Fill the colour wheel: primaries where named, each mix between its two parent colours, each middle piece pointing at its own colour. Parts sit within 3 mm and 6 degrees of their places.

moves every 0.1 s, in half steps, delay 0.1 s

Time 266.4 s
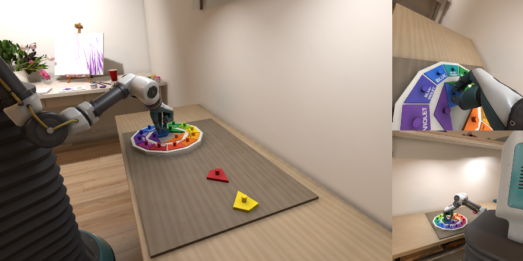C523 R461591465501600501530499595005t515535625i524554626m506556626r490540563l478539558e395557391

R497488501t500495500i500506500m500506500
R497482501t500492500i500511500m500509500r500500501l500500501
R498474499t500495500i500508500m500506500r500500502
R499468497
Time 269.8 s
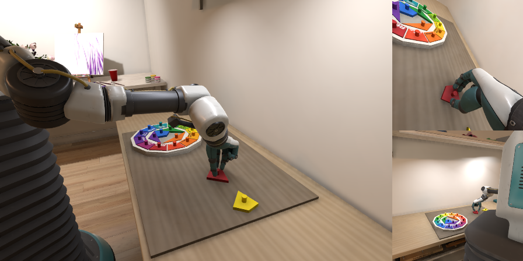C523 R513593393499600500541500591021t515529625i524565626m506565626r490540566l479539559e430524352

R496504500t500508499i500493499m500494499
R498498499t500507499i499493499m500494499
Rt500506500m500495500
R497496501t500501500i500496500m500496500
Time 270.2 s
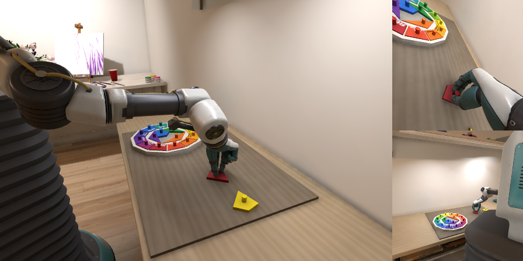C523 R513594392500600499541501591005t515537625i524557625m506557625r490540566l479539559e430524352

R496494502t500502499i500500499m500501500r500500499
R497486501r500500498l500500499
R497472501i499501500
R492452507500504500500m500500499l500500498
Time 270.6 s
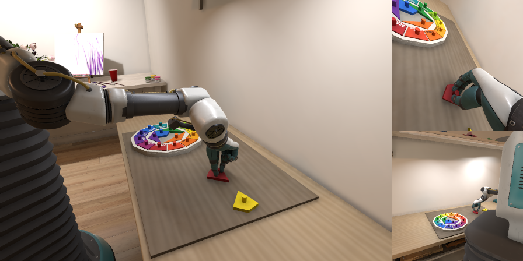C523 R513593392500600499541501591006t515537624i524558625m506558626r490540565l479539559e430524351

R482442519501510498500
R462444545503520499500
R442458568505528499500
R425476588507536500500
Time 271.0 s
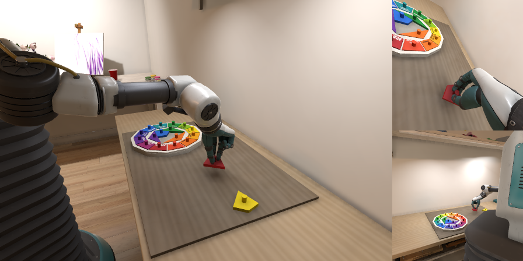C523 R507584399501600501550499586006t515537624i523558626m506559625r490540564l479539557e427518340

R420490597507540500500
R415496606509544501500
R411498613509546501500
R412496615509548501500
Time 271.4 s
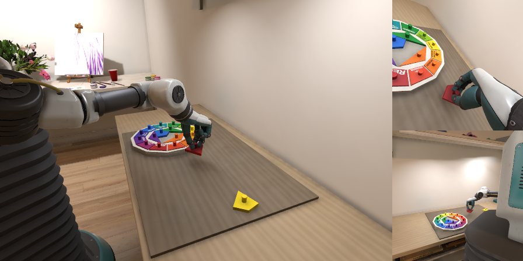C523 R492583419502600505571495570006t515537624i523558626m506559625r490540564l479539557e417531342

R413494614509548501500
R417494611509548501500
R416498608509546501500
R421498600506542501500
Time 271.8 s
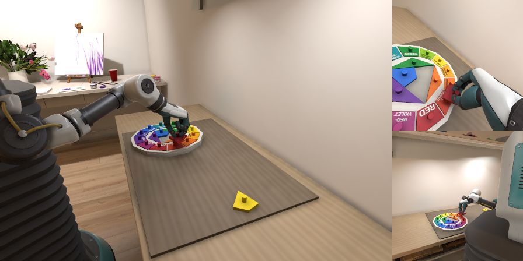C523 R476582440504599511589492544006t515537624i523558626m506559625r490540564l479539557e397555368

R433498584506534501500
R452500558503524502500
R472508532502514501500
R486512515
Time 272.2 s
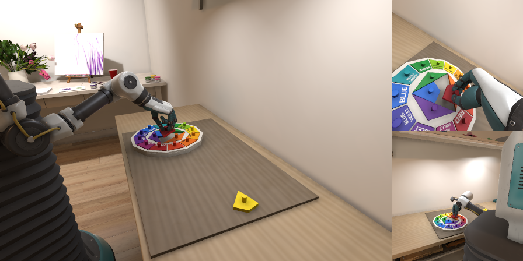C523 R466583452505599513596492527006t515537624i523558626m506559625r490540564l479539557e383560388

R495514504
R497512501
R497510501
R497506501
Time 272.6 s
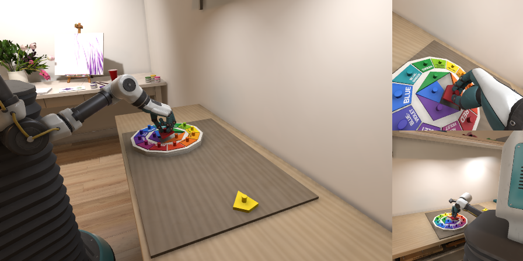C523 R466586453505599513596492527006t515537624i523558626m506559625r490540564l479539557e381560389

R497504501
hold
hold
hold
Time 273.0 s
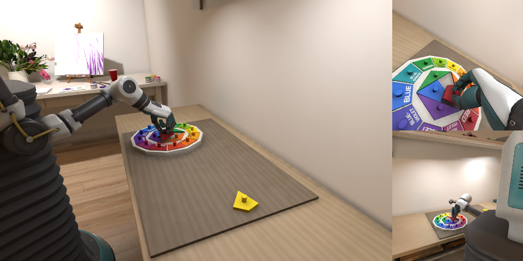C523 R466587453505599513596492527006t515537624i523558626m506559625r490540564l479539557e381560389

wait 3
R497502501
R496506500500498500500
R494510499
R496506500
R498504496
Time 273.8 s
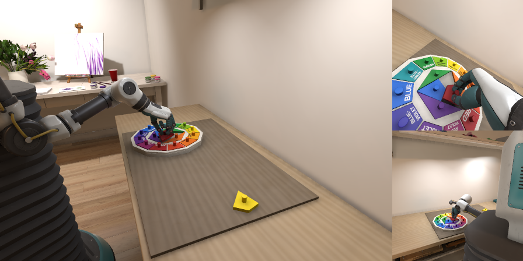C523 R466588453505599513596492527006t515537624i523558626m506559625r490540564l479539557e381560388

R497502494498500499500
R498508499486500501500
R499510506475500504500
R499508509477500503500
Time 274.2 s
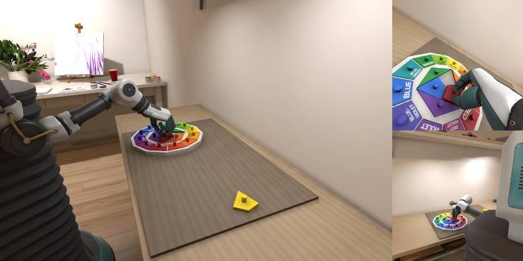C523 R465590452504600508596494528006t515537624i523558626m506559625r490540564l479539557e381560391

R498502503487500502500
hold
R498496496
hold
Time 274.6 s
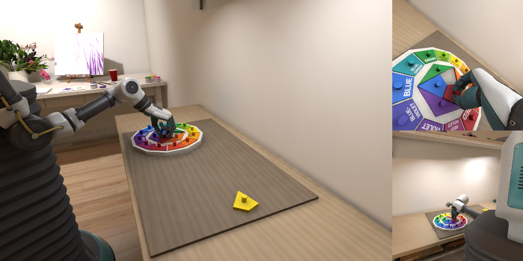C523 R466591452503600500596497528006t515537624i523558626m506559625r490540564l479539557e381560394

hold
R497498501
hold
hold
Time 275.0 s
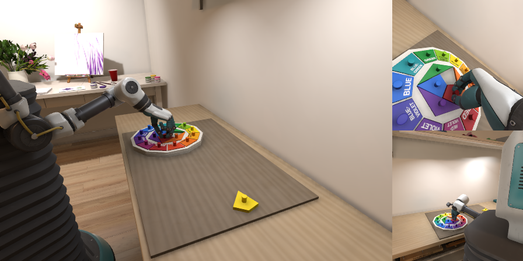C523 R465591452503600500596497528006t515537624i523558626m506559625r490540564l479539557e381560394

R497498501
hold
hold
Rt500500499
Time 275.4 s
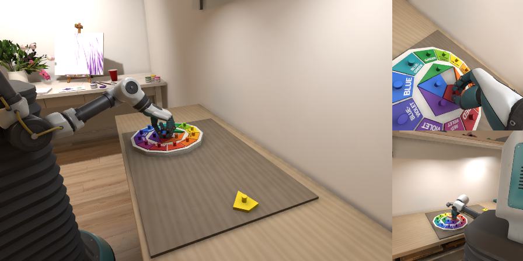C523 R465591452503600500596497528006t515537624i523558626m506559625r490540564l479539557e381560394

R497496501t501500500i500501500
R497494501t500498500i500502500m500502500
R497492501t500496500i500505500m500505500
R500488500t500492500i500507500m500508500l500500501
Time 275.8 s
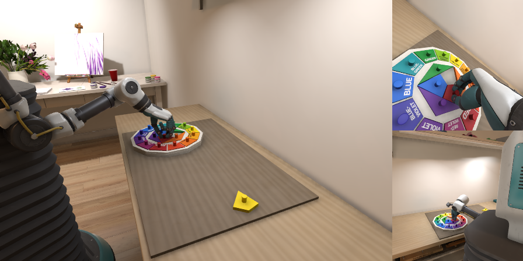C523 R465591452503600500596497528009t515536624i523560626m506560625r490540564l479539557e381560394

R500482500m500505500r500500501
R500474500r500500502l500500502
R498468499t500498500
R505466491i500500499
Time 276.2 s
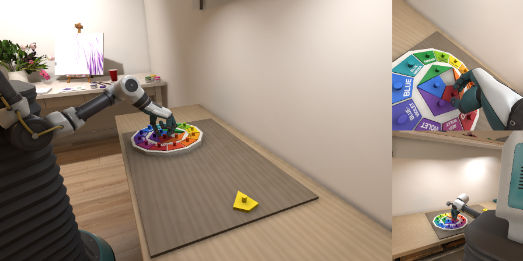C523 R465588452503600500596497528022t515529624i524566626m506566625r490540565l478539559e382560394

R513470478
R536480447500498500500i500499500
R554492416499496502500
R572496389499494502500
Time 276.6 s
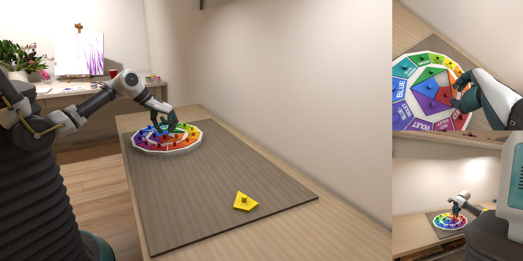C523 R470584446503600500596497529022t515528624i524566625m506566625r490540566l478539559e390559384

R577498380500492500500
R580496375500494500500
R578496379500494500500
R580494378499494502500
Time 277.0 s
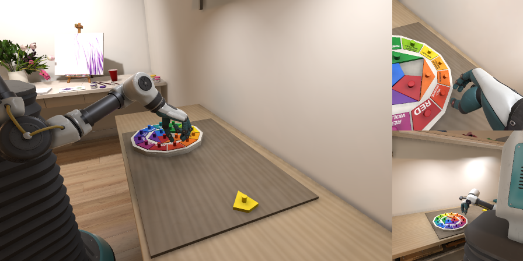C523 R484584423502600500594498533022t515528624i523565625m506566625r490540566l478539559e407546354

R581496376499494502500
R583494377500494500500
R580496378500494500500
R581494376500494500500
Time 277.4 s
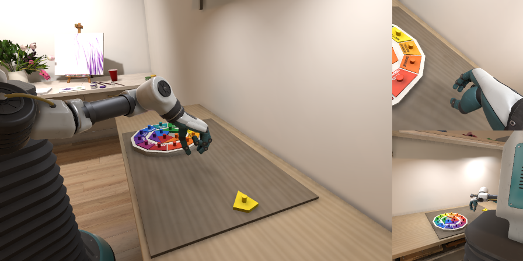C523 R500584400501600500593499537022t515528624i523565625m506566625r490540566l478539559e420521334

R580494378500494500500
R581494381500494500500
R578494381500494500500
R570494395500494500500
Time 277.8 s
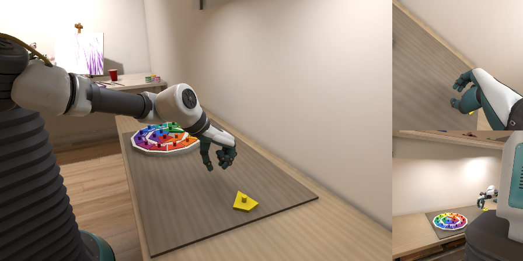C523 R516584377500600500591500541022t515528624i523565625m506566625r490540566l478539559e426507331

R554496416
R534506446498496499500
R514514471
R503522490
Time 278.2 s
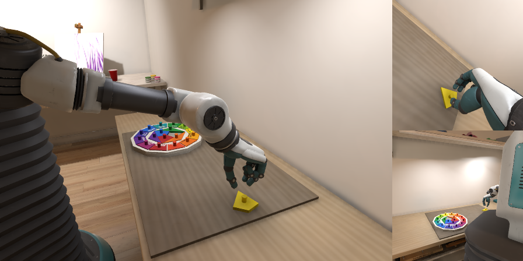C523 R526584362500600500590500543022t515528624i523565625m506566625r490540566l478539559e428511337

R497524498
R495520501500500500500
R496510502
hold
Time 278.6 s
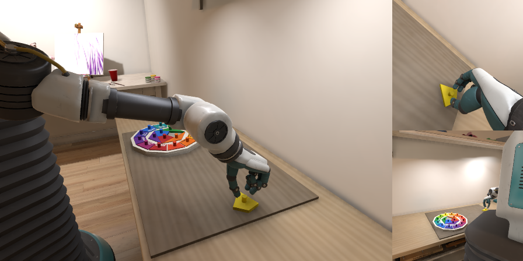C523 R526589361500600500590500544022t515528624i523565625m506566625r490540566l478539559e428516340

hold
hold
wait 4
R495492501
hold
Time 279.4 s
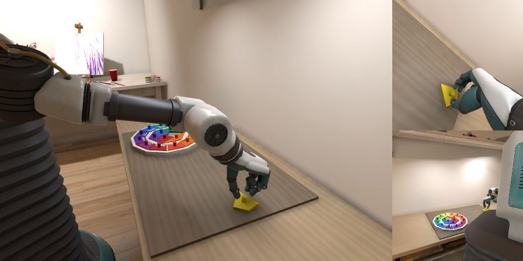C523 R526589362500600500590500544022t515528624i523565625m506566625r490540566l478539559e428516340

hold
hold
hold
R498508503
R501518505
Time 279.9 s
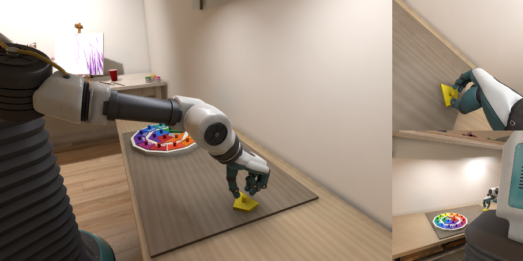C523 R526589361500600500590500544022t515528624i523565625m506566625r490540566l478539559e428516340

R500526507
R499520506t500504500i500495500m500496500
R496512502
Rt500504500i500494500m500496500
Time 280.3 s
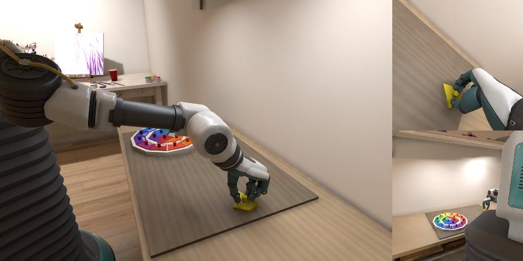C523 R527594362500600500590500544016t515531624i524562626m506563625r490540566l478539559e429521345

R496498500t500504500i500494500m500496500
R495496501t500504500i500494499m500496500
Rt500504500i500494499m500496500
R496494502t500504500i500499500m500496500
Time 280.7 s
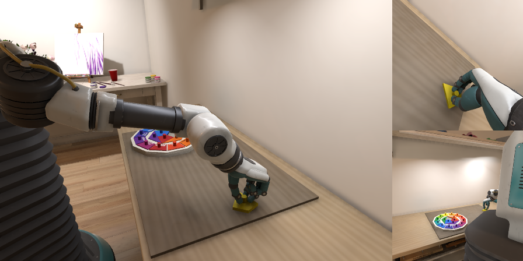C523 R527594362500600500590500544007t515535624i524556625m506558625r490540566l478539559e429521345

R497484501t500499500m500496500
R497470501m500496500
R494452506500502500500t501503499i499497499m501500500
R486442515499506502500t501505499m500501500r500500499l501500499
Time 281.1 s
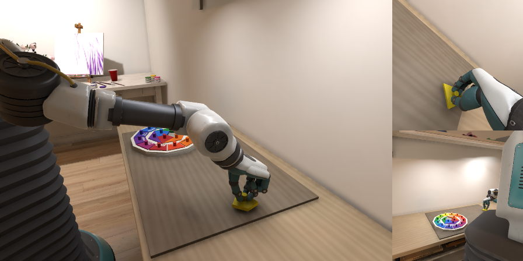C523 R527591362500600500590500543007t515534625i524556626m506555625r490540566l478539559e428518342

R476446537499514502500r500500498
R465458560499522502500i500498499l501500498
R452474586498532503500t500503499m500500499
R444486604498540503500
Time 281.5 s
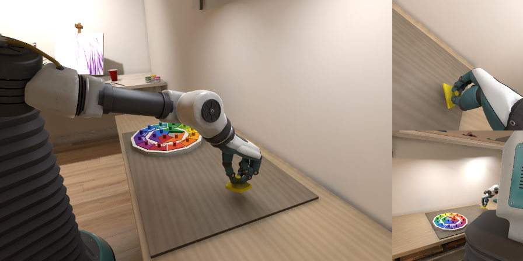C523 R521583372499600499595502532006t515536624i524556625m506556625r490540564l479539558e426512335

R437494621496546502500
R436496629496550502500
R436496634496550502500
R432496636496552502500
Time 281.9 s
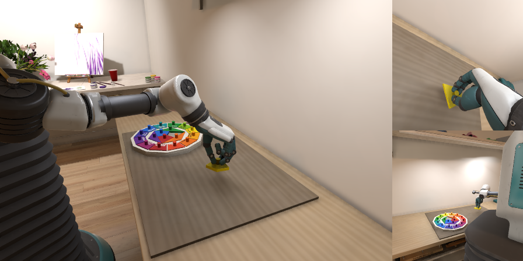C523 R510583395496600498600504501005t515536624i524556625m506557625r490540564l479539557e420532348

R430496635495552501500
R431498634492552502500
R430498635492550502500
R429498637492550502500
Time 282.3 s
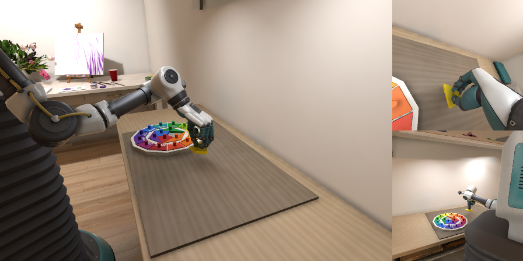C523 R497582420494600496595504468005t514536624i524556625m506557625r490540564l479539557e412549383

R431498634492550502500
R430498633492550502500
R432498629492550502500
R434496626493548500500
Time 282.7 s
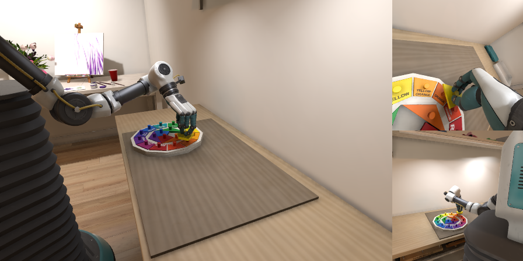C523 R484583445491599494579503439005t515536624i524556625m506557625r490540564l479539557e405546415

R445496607493540500500
R454496582496532500500
R470502552497520501500
R481508528500512500500
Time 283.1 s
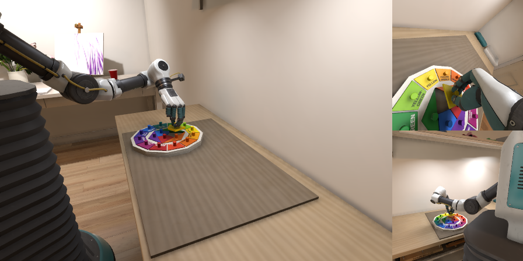C523 R476583463490599492563500423005t515536624i524556625m506557625r490540564l479539557e404536432

R491512511
R495512504
R499508502
R498508499
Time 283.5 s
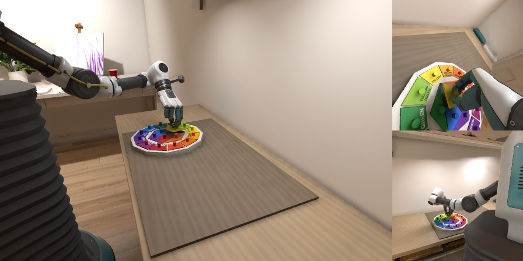C523 R475585464490599493562501421005t515536624i524556625m506557625r490540564l479539557e404534434

R498504499
hold
R498498499
hold
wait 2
